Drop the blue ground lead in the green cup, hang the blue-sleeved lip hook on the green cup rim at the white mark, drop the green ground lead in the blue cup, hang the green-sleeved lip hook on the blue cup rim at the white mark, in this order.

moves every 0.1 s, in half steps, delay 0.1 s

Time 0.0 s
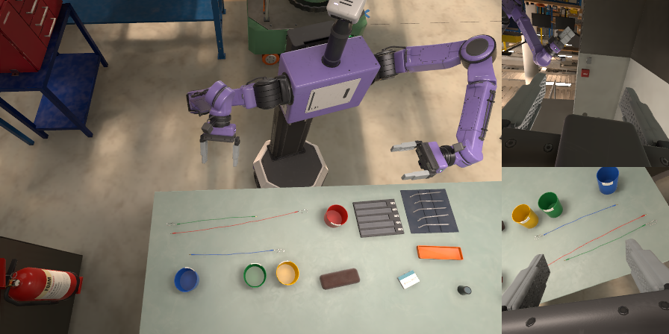C566 R475719352495573432401507514094e448744433 L620713350401507488511494401094e688680434

hold
R500494500 L500494500
R500480500e500482500 L500480500e500482500
R500462500e500462500 L500462500e500462500
R500444500e500444498 L500444500e500446500
R500434502e498436496 L500434502e500438502
R500432502e498436496 L500434502e500438502
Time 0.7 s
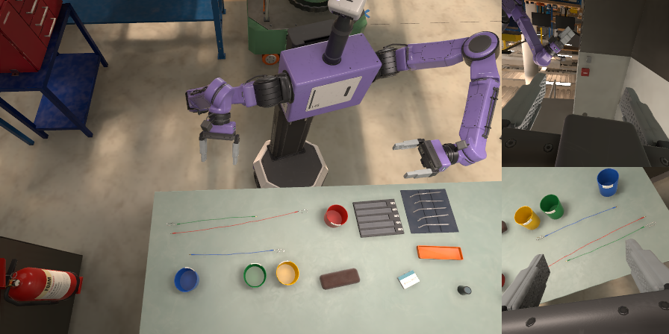C566 R475714352495573432401507514094e448739432 L620708349401507488511494401094e688676434

R500442500e500442502 L500442500e500440500
R500460500e502456506 L500460500e500452498
hold
hold
hold
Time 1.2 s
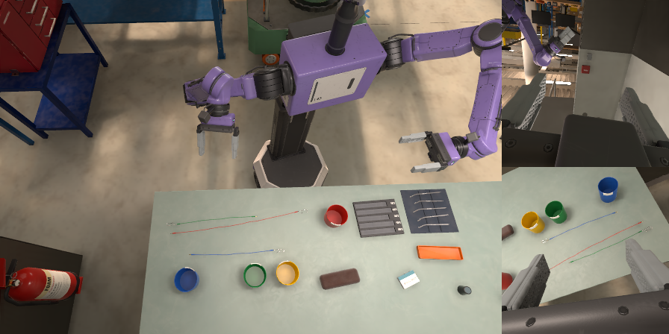C566 R475704352495573432401507514094e448729433 L620698350401507488511493401094e688665434

hold
hold
R500498500 B500500495
B500500486
B500500474
B500500464
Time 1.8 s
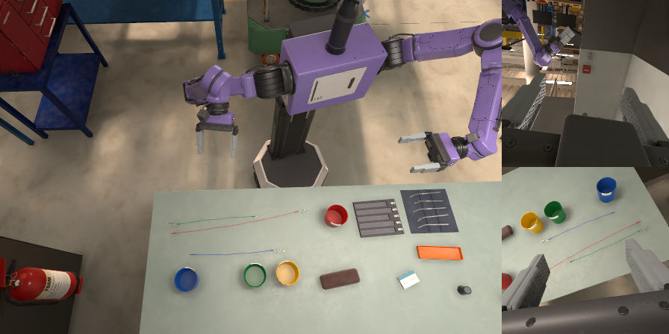C566 R474704353494573432402507516094e447729435 L619698349401507490510494401094e688665432

R496500502 L496498500 B500500455
B500500446
B500500438
L498500500 B500500431
R498500502 B500500426
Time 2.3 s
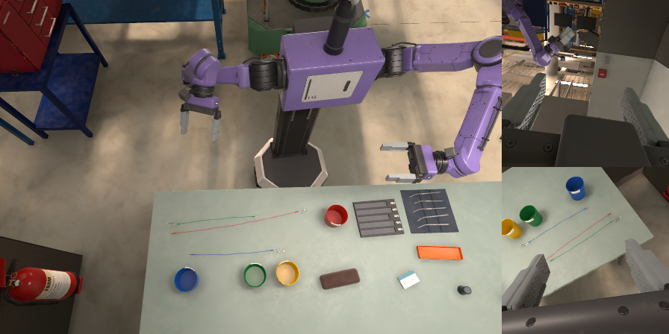C566 R457704371483573434406507532094e445729456 L599698342400507507493494400094e681665412

B500500422
L498500500 B500500418
B500500416
B500500415
B500500416
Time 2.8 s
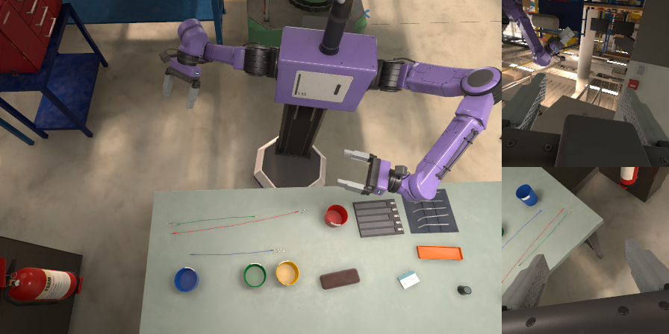C566 R437704407465573442419507558094e449729492 L564698339406507535465494407094e663665383

B500500418
B500500422
B500500427
B500500433
B500500440
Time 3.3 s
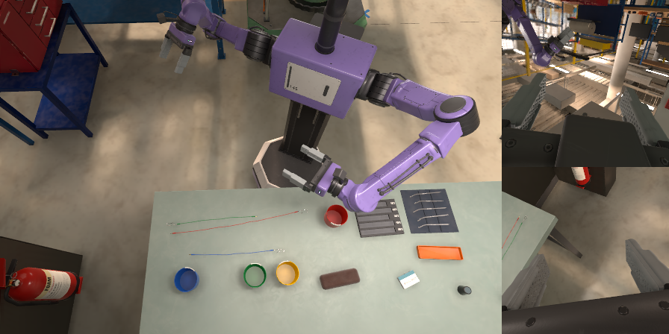C566 R427704448450573454438507578094e463729525 L530698346420507560440494420094e638665360

B500500448
R502500498 B500500457
B500500467
L504500498 B500500477
R500498496 B500500487
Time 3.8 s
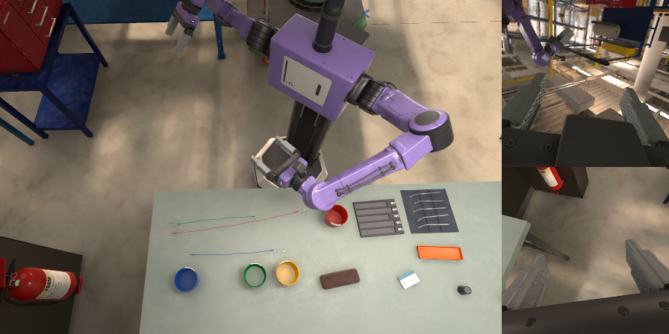C566 R427704474443573463453507588094e477729543 L510698355432507573427494432094e619665350

R500498496 B503500496
B510500500
L500500496 B521500501
B533500501
B545500501
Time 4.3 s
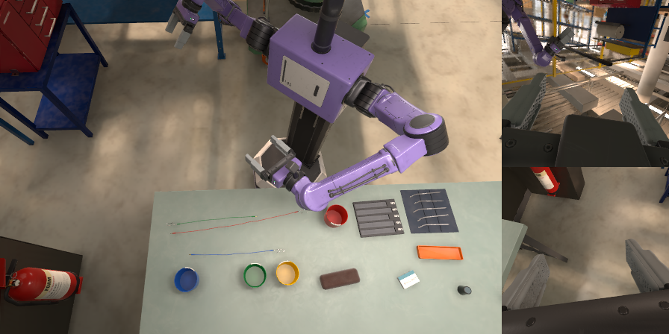C566 R426703474441573465455507589094e476729542 L507697354434507575425493434094e614665346

B554500501
B560500501
B565500501
B569500501
B570500501
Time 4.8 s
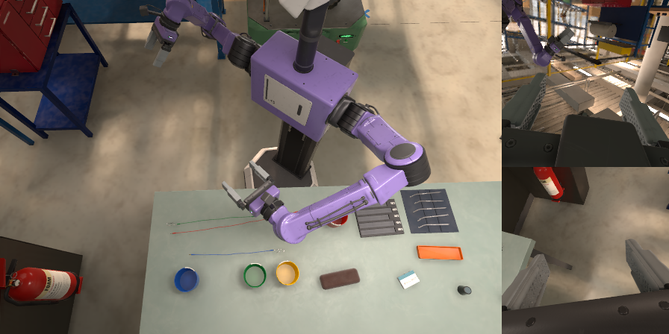C566 R408704451442573465455507589094e458729520 L489698331433507574425494434094e597665324

B568500500
B565500500
B560500500
B553500501
B543500501
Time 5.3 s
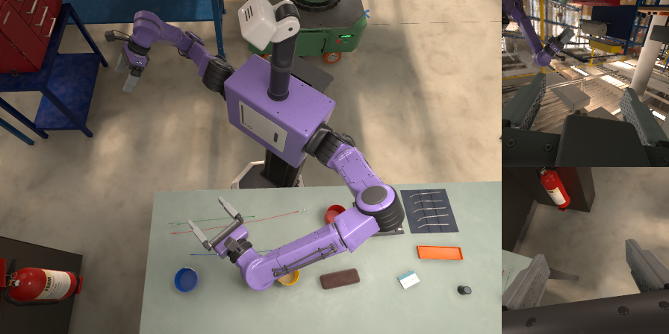C566 R386704423442573465455507589094e436729493 L467698304433507574425494434094e576665297

B533500500
B521500500
B510500500
B502500506
B500500516
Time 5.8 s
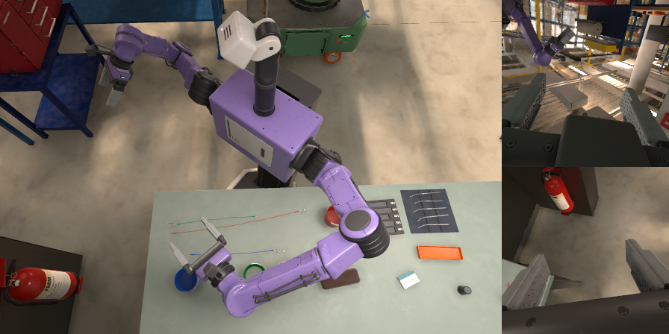C566 R376704411442574465455507589094e427728481 L458698291433507574425494434094e566665285

B499500529
R500500494 L502502496 B500500542
B500500553
L504500496 B500500562
R502498498 B500500570
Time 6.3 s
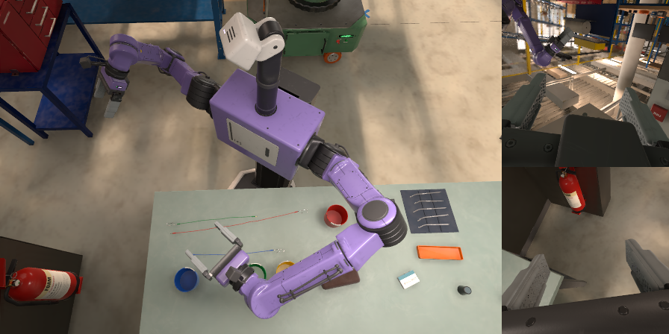C566 R376704395446573458445507583094e418729470 L470698286425507566434494426094e579665291

B500500576
R502500500 B500500579
B500500580
B500500580
B500500577
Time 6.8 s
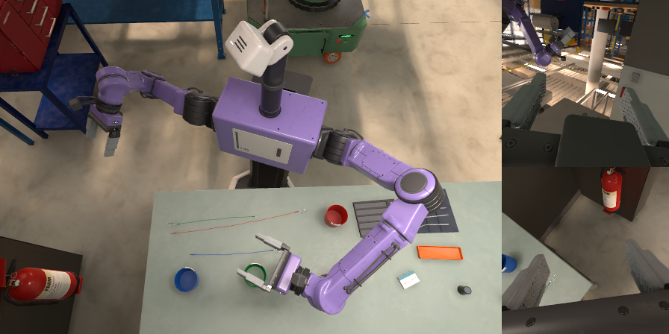C566 R381704356460573445425507565094e401728439 L502697277410507544456494410094e605665311

B500500571
B500500564
B500500556
B500500545
L498500500 B500500533
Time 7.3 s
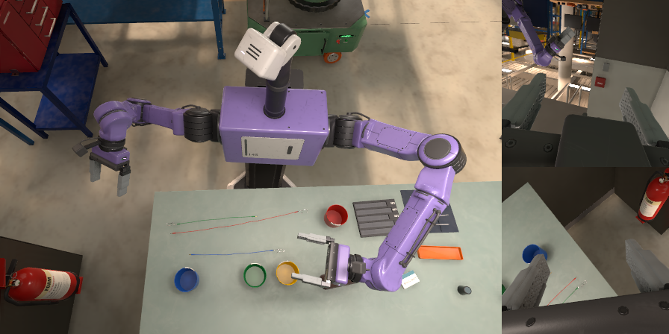C566 R396704323474573437411507545094e394728409 L532697276402507520479494402094e623665334

R498500502 B500500521
L496500500
R496500504
L496500500
hold
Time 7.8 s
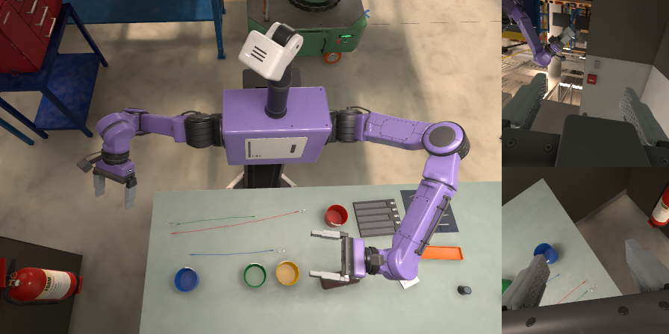C566 R401704315479573435408507539094e394728400 L540698277401507513486494401094e627665342

hold
R502498500
hold
hold
hold
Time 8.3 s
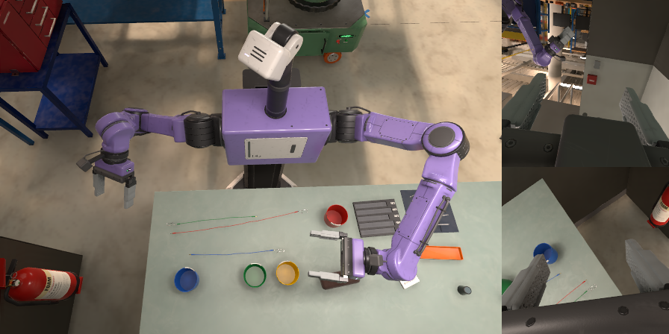C566 R401704315479573435408507539094e394729401 L540698277401507514486494401094e627665341

L496512508500498496500
L490526516500496492497
L484550524502494486500
L480570530502492482489
L476596534502490476500
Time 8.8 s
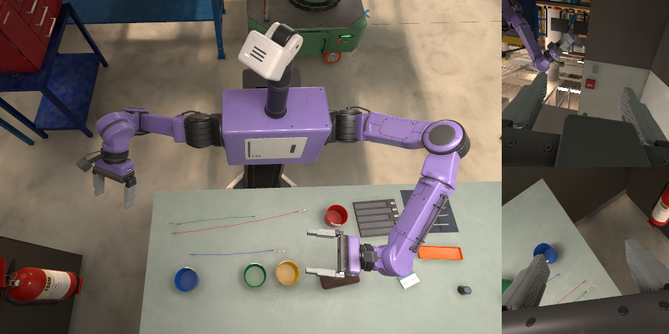C566 R401704315479573435408507539094e394729401 L538702279401511512488495401082e627664342

L475618538504486472489
L476634536504486468500
L480642532504484466489e470484486
L484646528504484464500
L488648524504484464490
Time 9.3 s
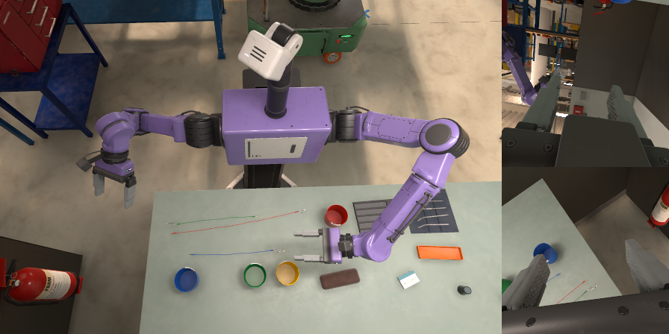C566 R401704315479573435408507539094e394728401 L534726286404529503496498400060e624661342

L490648522504484464500
L492650520504484464496
L492650518502484464500
L494648518502484466500
L494648516504484466500
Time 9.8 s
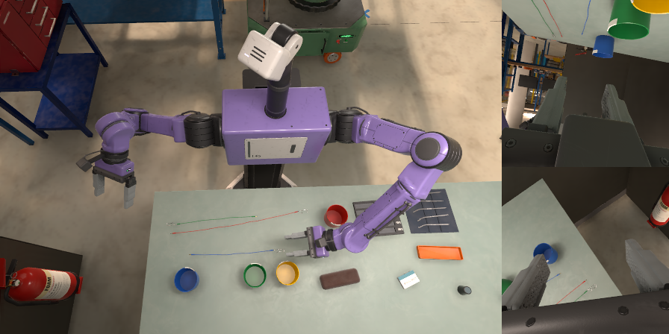C566 R401704315479573435408507539094e394729400 L531755290414551494507500400046e618664334

L496646516504484466500e483564442
L498632512504488472500
L498614512502492480500
L500588508
L500566506
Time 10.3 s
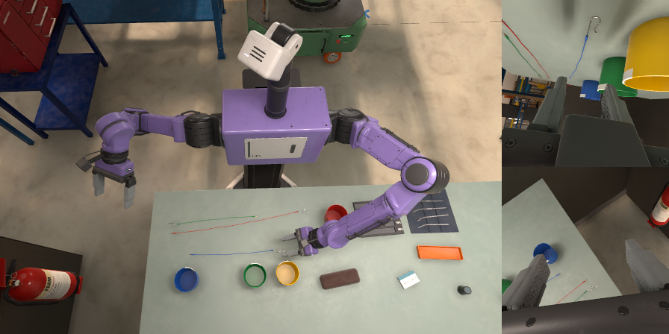C566 R400704315479573435408507539094e394728401 L530781292426566489515500401046e616676323

L500542502
L500522502
hold
hold
hold
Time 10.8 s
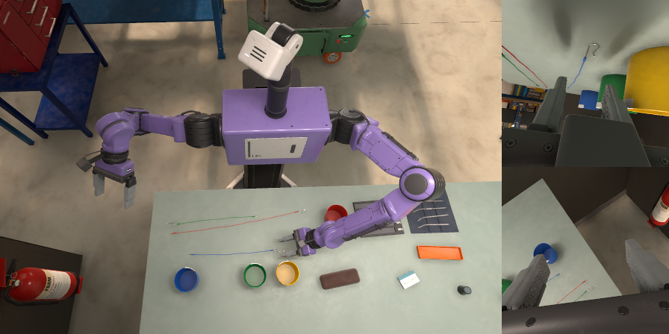C566 R401704315479573435408507539094e394728401 L530788293427567489515500401046e618685321

hold
L502510500500500500496
L502522498500502500483
L504536498
L502544498500504500478
L502546500
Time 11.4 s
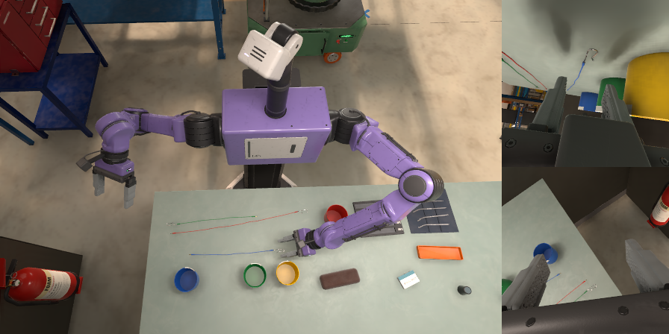C566 R401704315479573435408507539094e394728401 L531791293427567489515500401046e618687320

L502542500
L502534500
L502526500
hold
L500508500
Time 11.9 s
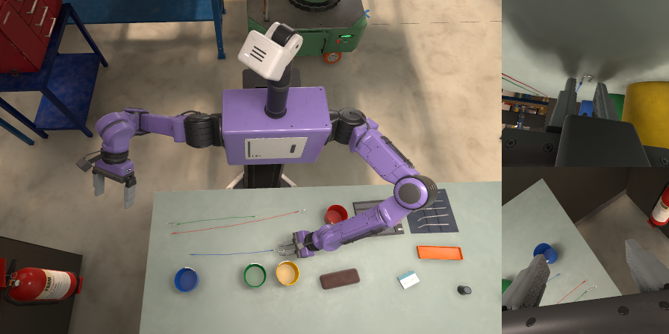C566 R401704315479573435408507539094e394728401 L531798293426567490514500401024e617694318

hold
hold
hold
L500504500
hold
L500506500
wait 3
L498502500
L498498498
hold
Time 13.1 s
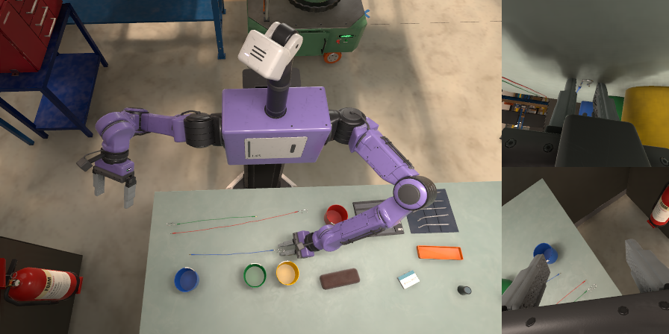C566 R401704315479573435408507539094e394729401 L531799293426567490514500401024e617695318

hold
L498500500
L500504502
hold
L502504500
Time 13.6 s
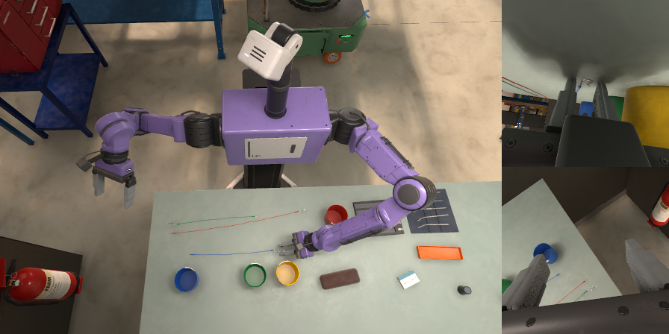C566 R401704315479573435408507539094e394728401 L531799293426567490514500401024e617695318

hold
hold
L502500500
L502498500
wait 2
L502500500
L500504500
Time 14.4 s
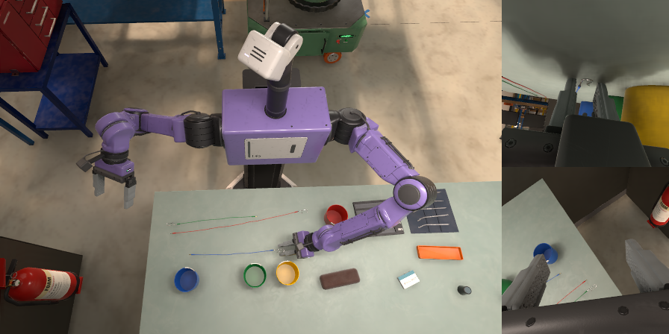C566 R401704315479573435408507539094e394729401 L531799293426567490514500401024e617695318

L500506500
hold
L500504500
hold
hold
L500500500
L498498500
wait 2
